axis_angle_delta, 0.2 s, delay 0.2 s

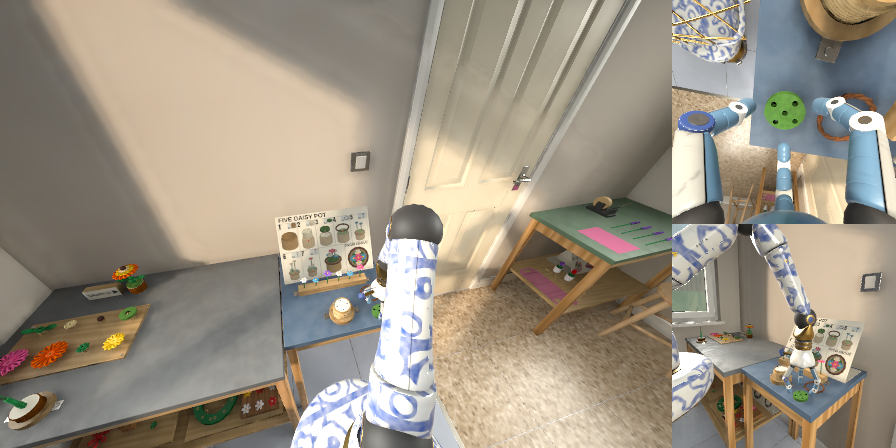R 425 -239 41, -1 1 -100, 89 -46 -1, 71, tips 0 -44 146, 38 22 147, -38 22 146. Base. Camera 20 117 811, 74 -32 -59, -39 -92 0

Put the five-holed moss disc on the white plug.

position: 0.1 -0.1 -2.6; rotation: -0.39 -0.92 0.00 0.5; gripper: 6.2; thumb: 0.0 0.5 0.0; index: -0.4 -0.3 0.0; middle: 0.4 -0.2 0.0
